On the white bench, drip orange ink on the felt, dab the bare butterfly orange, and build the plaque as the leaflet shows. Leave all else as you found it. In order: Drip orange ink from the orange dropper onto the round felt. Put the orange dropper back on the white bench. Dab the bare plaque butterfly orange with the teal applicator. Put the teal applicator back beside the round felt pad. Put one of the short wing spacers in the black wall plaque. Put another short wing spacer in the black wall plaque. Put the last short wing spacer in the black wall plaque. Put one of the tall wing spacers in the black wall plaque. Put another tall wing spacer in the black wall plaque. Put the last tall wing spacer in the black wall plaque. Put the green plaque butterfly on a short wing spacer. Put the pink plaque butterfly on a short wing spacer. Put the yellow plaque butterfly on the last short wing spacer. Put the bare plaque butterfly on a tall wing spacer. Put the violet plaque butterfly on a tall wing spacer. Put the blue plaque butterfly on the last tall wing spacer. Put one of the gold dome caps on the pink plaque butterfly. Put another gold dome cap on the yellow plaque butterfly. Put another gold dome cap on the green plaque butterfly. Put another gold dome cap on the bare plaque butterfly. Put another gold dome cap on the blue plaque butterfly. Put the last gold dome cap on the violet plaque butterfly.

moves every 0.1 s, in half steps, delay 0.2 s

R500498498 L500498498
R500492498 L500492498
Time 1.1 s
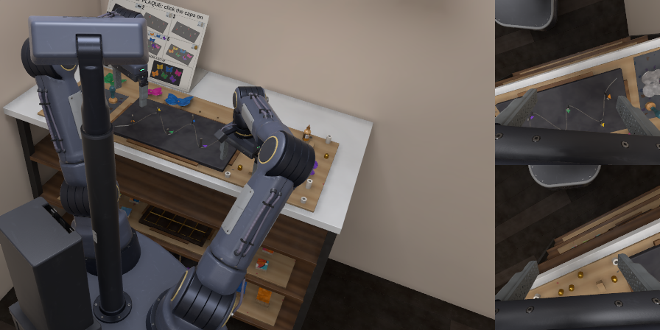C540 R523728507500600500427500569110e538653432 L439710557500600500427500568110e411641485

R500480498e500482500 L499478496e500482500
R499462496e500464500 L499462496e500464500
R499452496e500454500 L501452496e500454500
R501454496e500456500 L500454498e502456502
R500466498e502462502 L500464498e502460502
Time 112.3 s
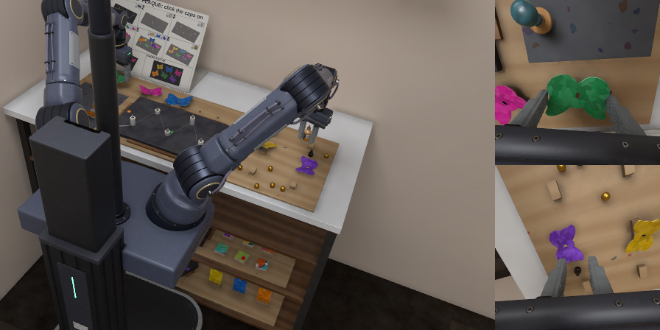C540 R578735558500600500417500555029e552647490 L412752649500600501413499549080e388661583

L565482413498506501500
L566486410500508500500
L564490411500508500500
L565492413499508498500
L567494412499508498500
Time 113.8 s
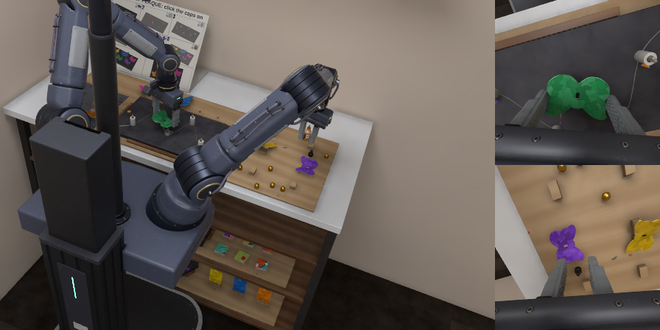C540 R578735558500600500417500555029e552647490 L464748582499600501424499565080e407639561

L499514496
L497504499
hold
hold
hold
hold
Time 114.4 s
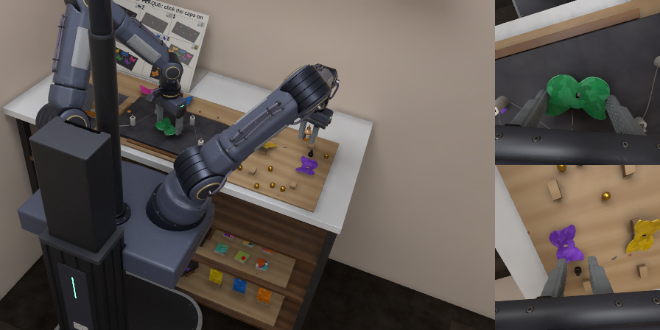C540 R578735558500600500417500555029e552647490 L466752579500600501425499566080e411640562

hold
L498500501
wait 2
L497498499
hold
L495500498
L495502498498500501500
L495502498
hold
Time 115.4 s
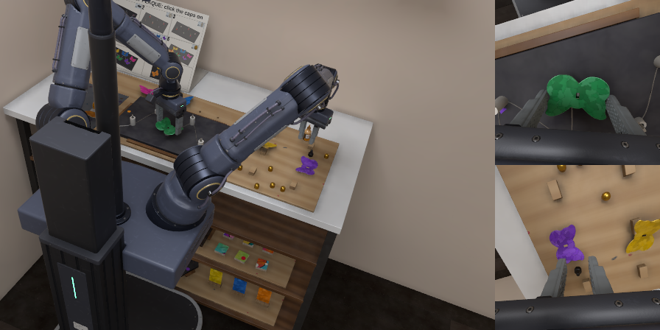C540 R578735558500600500417500555029e552647490 L466752579500600501425499566080e411640562

L497502499
L497504499
L497506499
L497506499
L497506497
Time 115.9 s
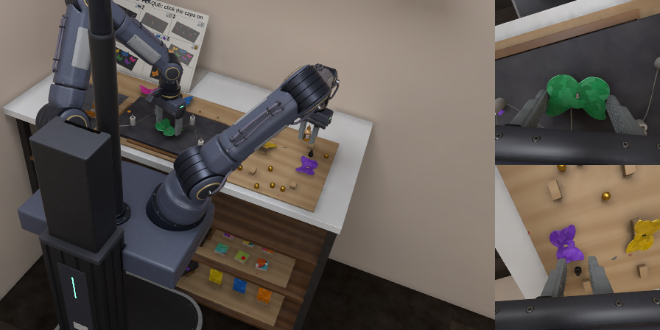C540 R578735558500600500417500555029e552647490 L466753579500600500425500566080e411640562

L497506497500500500513
L497506497
hold
hold
hold
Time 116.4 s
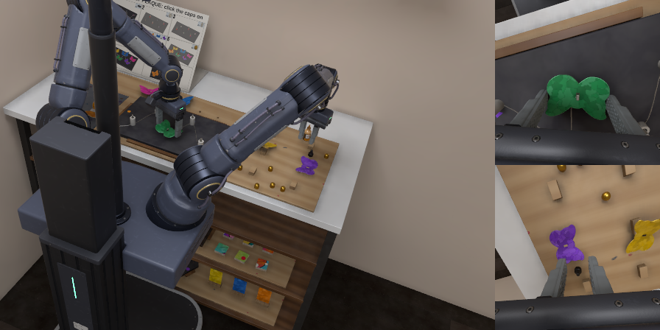C540 R578735558500600500417500555029e552647490 L466755579500600500425500566080e412641563

hold
hold
hold
L496482506
L492466518500496500500
L483460545500484500500
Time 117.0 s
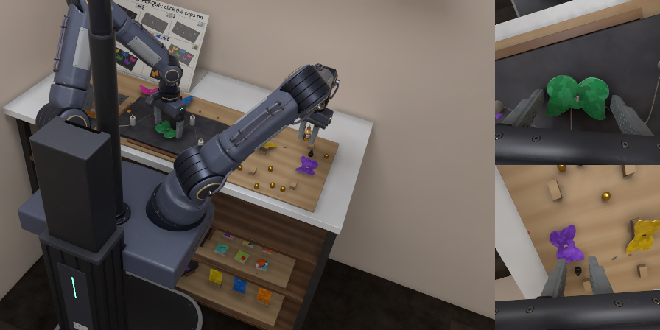C540 R578735558500600500417500555029e552647490 L465755579500600500425500566093e412641563

L472466571499470503500
L466474590499462503500
L466482595500460500500
L465488597500458500500
L462492596501458502503
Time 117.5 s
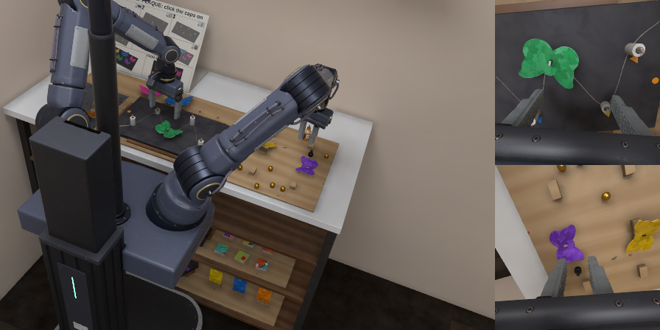C540 R578735558500600500417500555029e552647490 L460746595499600499412499548093e407640563

L463496598501458502500
L465498597501458502500
L463502598501458502500
L464504595501458502500
L466508595503460501500
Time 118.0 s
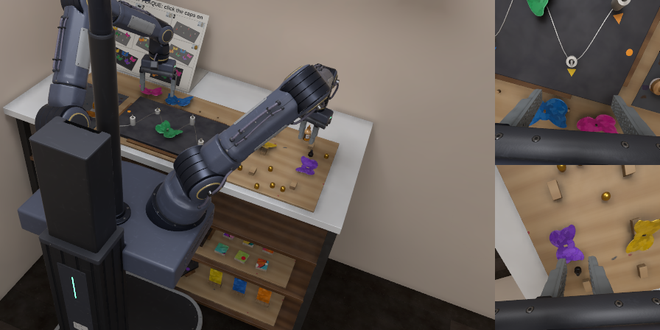C540 R578735558500600500417500555029e552647490 L451745621498600498401498511096e406646570

L468514590503462501500e509552546
L476520565501474502500
L482522541500486500500
L492512518
hold
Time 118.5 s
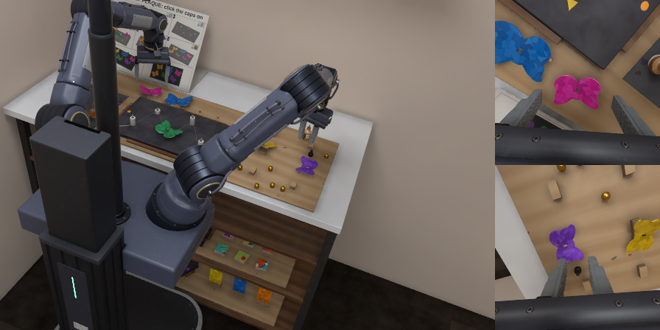C540 R578735558500600500417500555029e552647490 L443749643497600497402496480096e409658581

hold
hold
hold
L497514499501500497500
L497532499
L499546498500500496500
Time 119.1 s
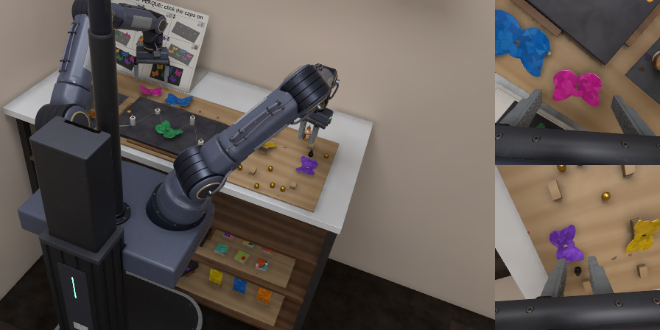C540 R578735558500600500417500555029e552647490 L442750645497600498402497479096e409660583

L499548498
L499536498
L497522499502500499500
L497512497
hold
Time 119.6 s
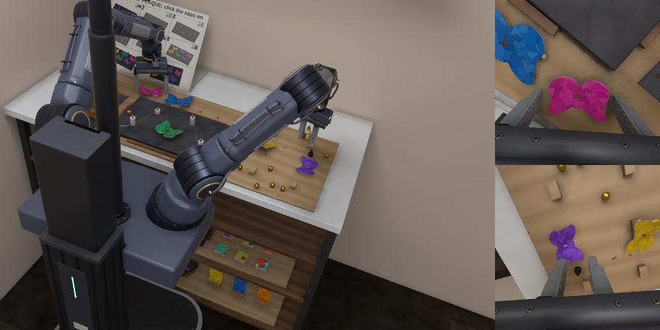C540 R578735558500600500417500555029e552647490 L442761645500600498402499479096e409664585

hold
L499498498500500500482
hold
hold
hold
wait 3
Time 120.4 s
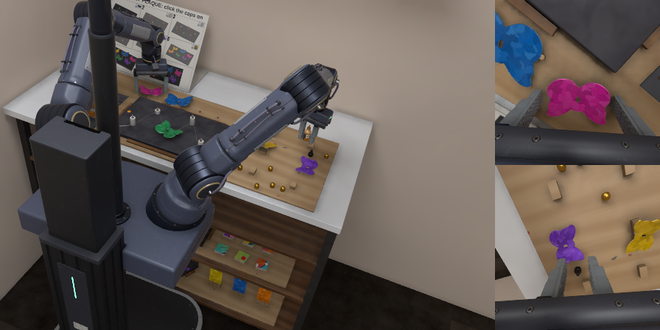C540 R578735558500600500417500555029e552647490 L442762644500600499402499479089e409664585

hold
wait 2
L502476495
L512454487
L538444466501510497500
L562448444500522496500
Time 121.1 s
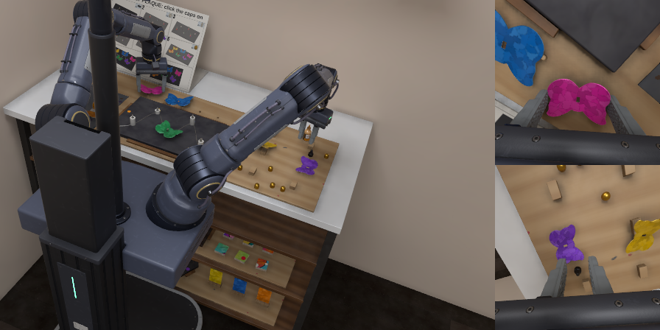C540 R578735558500600500417500555029e552647490 L443759644500600498402499479080e409663585

L578458429502528493500
L582470425502530493500
L584480422502530493500
L584484422502530493500
L587486419502532493500
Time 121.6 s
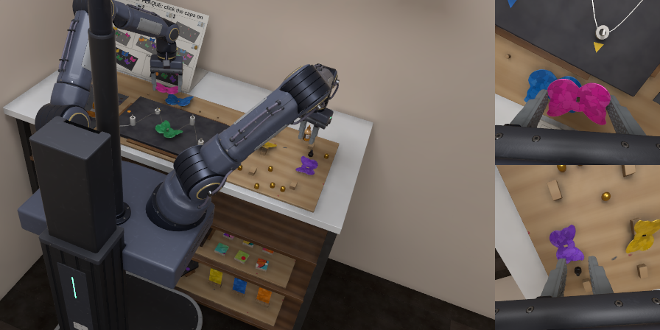C540 R578735558500600500417500555029e552647490 L461748628504600500400504500080e412653577

L585488422502532493500
L584492423503530492500e530496488
L585496422504530494500e532500490
L587498419504532494500
L587500419503532492500
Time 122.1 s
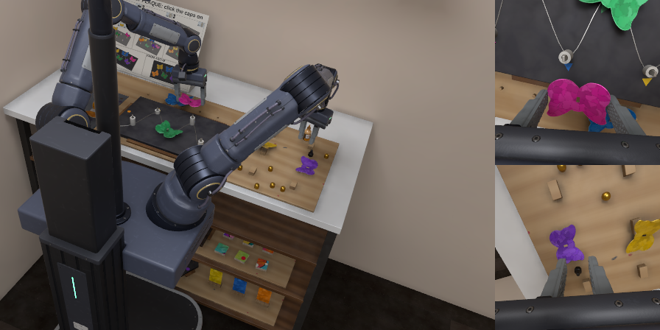C540 R578735558500600500417500555029e552647490 L484746608510599500404510528080e419649572

L585502422503530492500
L585506422505530492500
L575510432504526494500
L559516443503518497500
L536520465501510497500
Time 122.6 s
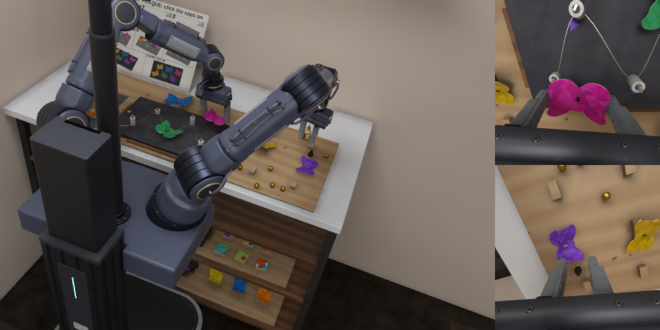C540 R579735558500600500417500555029e552647490 L507747588516599501417513554080e431650568

L512522487
L499514498
hold
L497498499
hold
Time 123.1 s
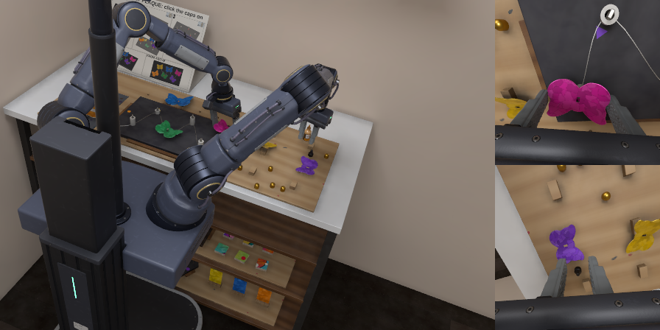C540 R578735558500600500417500555029e552647490 L514751582517599500421514559080e438653566

hold
L497504499
L497508499
L497508499
L497506499499500498500
L497506499
L497504499
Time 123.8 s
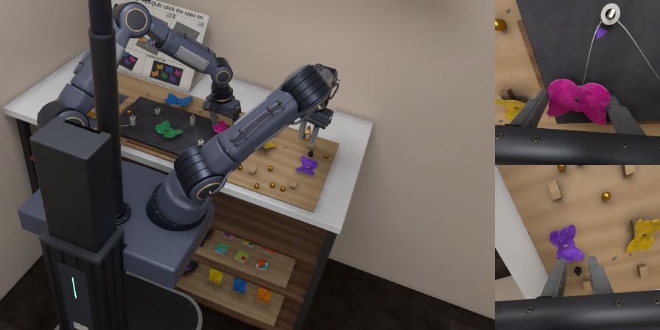C540 R579735558500600500417500555029e552647490 L514753582517599500421514559080e439654567

L497504499
L497504499
L497506499
L497506499500500500513
L497504499
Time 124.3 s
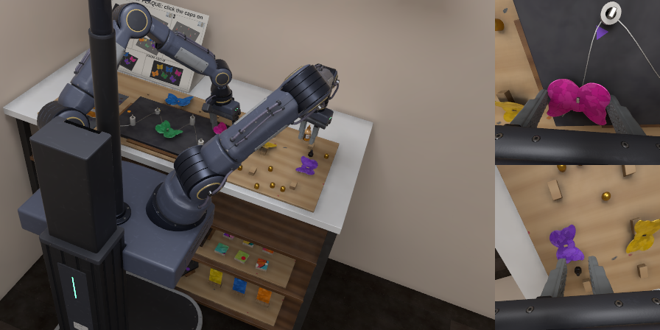C540 R579735558500600500417500555029e552647490 L514754582518598500421514559080e439655567

hold
hold
hold
hold
R481504507494502502503 L490476497
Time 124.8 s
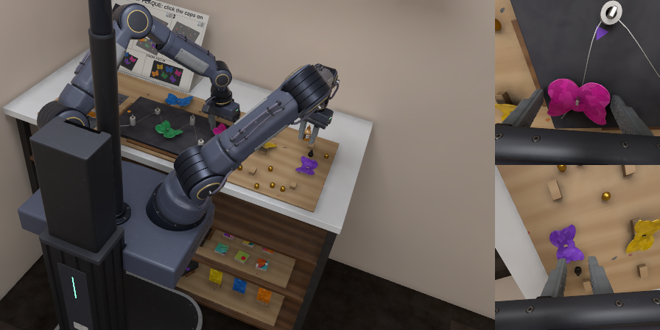C540 R578735558500600500417500555029e552647490 L514756582518598500421514559093e439655567

R460508518489506504522 L478454500
R434508528479510506500 L448442503500494500500
R419506536471512509538e508530570 L416446505499490503500
R408510540468512510500e507538583 L396454504498488505500
R410516539469514510516e500542588 L390464504498486505500
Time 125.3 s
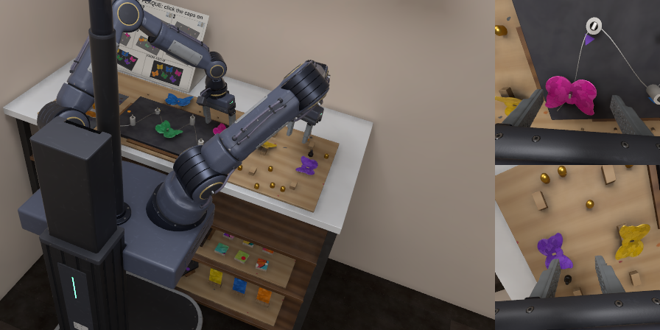C540 R569737563496599489420503559055e552649496 L507747582517598500419514557093e433650566

R412524538469514508500e492546591 L384472504498486505500
R421532533472512506500 L382478505498486505500
R445536524482506505500 L384482506498486505500
R470534512 L384484504498484507500
R488520502 L384486504498486507500
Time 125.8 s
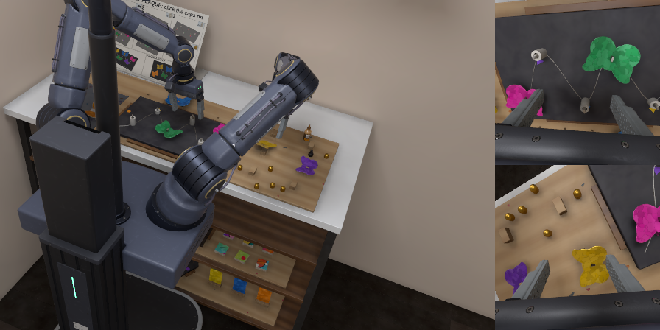C540 R547743572486592464426514566078e551659518 L478739584514599500412512546093e411638560

R496508500500500500500 L382488505498486507500
L384492506498486505500
L386492504498484505500
L382492505498484507500
L386494504498486507500
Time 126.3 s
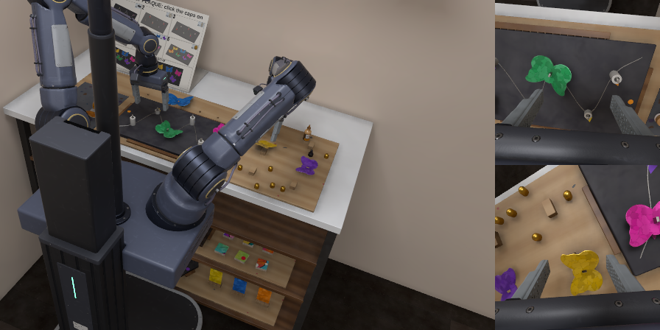C540 R545747573486592463426515566078e551663523 L448736585509600500406508534093e392632549

L384496506498486507500
L386496506500486504500
R499498498 L382496505500486506500
L386498504500486506500
L384498504500484506500
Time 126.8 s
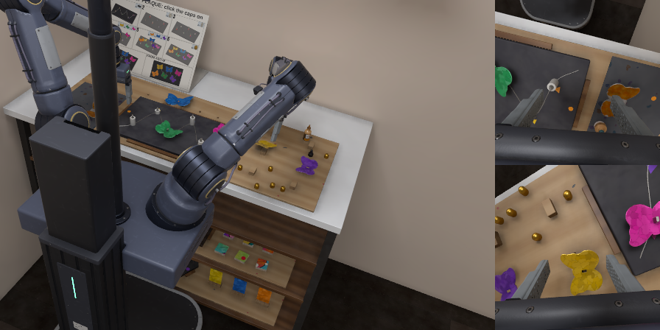C540 R545747573486592463426515566078e551663523 L418735586505600500402505521093e379630535

L393500505500486504500
L410500505500490504500
L437500503
L466500500
hold
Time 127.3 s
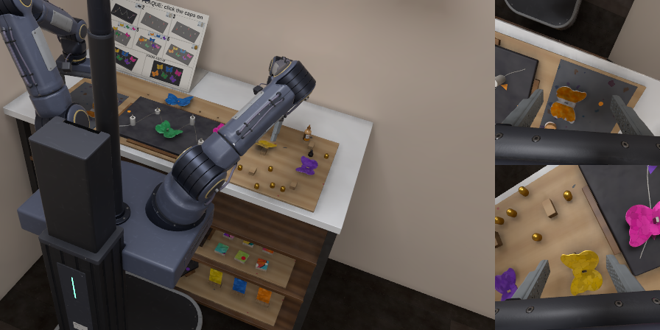C540 R545747573486592463426515566078e551663523 L391735587501600500401501510093e375630526

hold
hold
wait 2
L501498497
hold
L501500497
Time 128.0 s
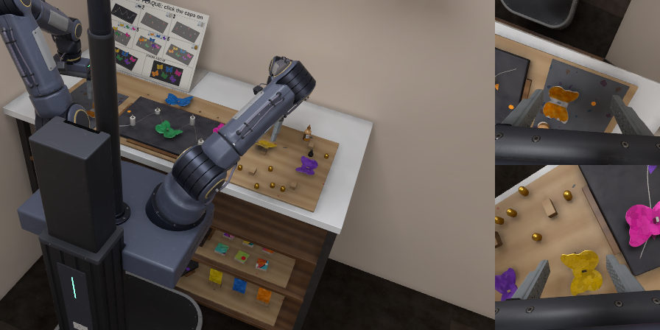C540 R545747573486592463426515566078e551663523 L388735587500600500401500510093e375630526

hold
hold
R499514496
R500528494
R499540492
R498544490
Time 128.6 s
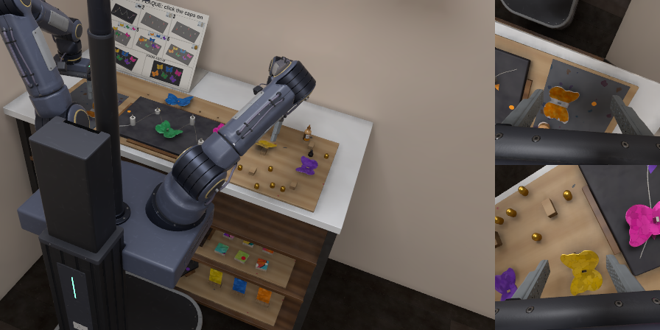C540 R545748573486592463426515566078e551663523 L389735587500600500401500510093e375630526

R497536493
R498524494
L499498498
hold
R499498498
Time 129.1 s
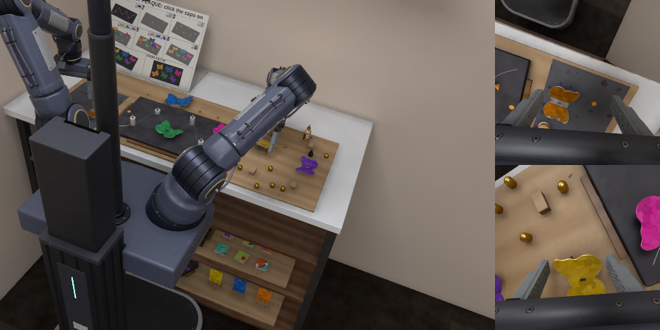C540 R545758572486592463426515566078e552666525 L389735587500600500401500510093e375630526

R499500498500500500480
hold
hold
hold
hold
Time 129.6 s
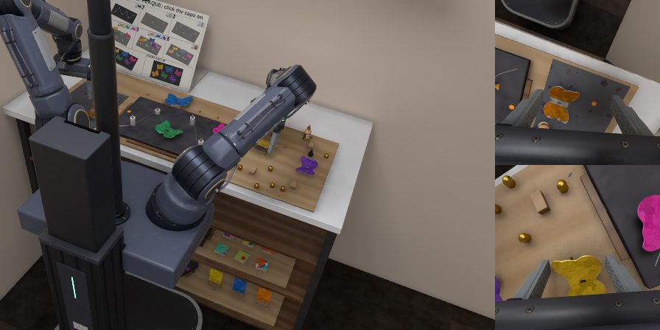C540 R545758572486592463426515566068e553667525 L389735587500600500401500510093e375630526

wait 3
R494478500
R484458504503496501500
R455450517509476507500e488480496
R424454532516452513500e484486504
R404464541520436518500
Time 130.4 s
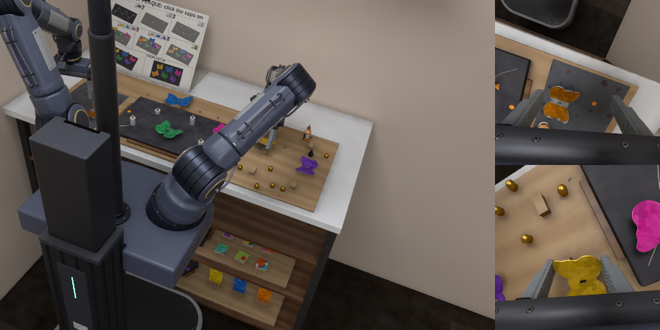C540 R543754572486592463426515565062e552664524 L389735587500600500401500510093e375630526

R398476542522430517500
R395482545524426517500
R395486545523426515500
R393490546523424515500e475514540
R395494545520424514500e470520544
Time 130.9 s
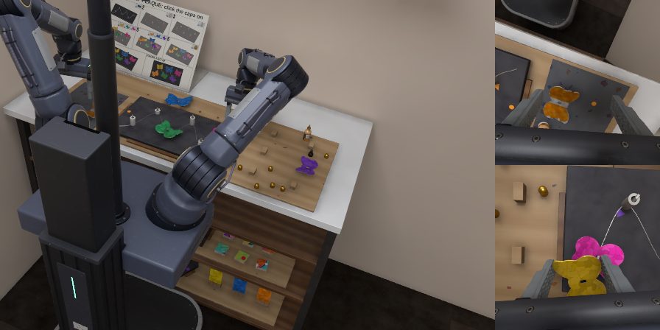C540 R520746582491596473402495517062e546662528 L389735587500600500401500510093e375630526

R397496544519426510500e462520547
R395498545520424507500e455522550
R394500543519422505500
R397504544519422504500
R399506544518424502500
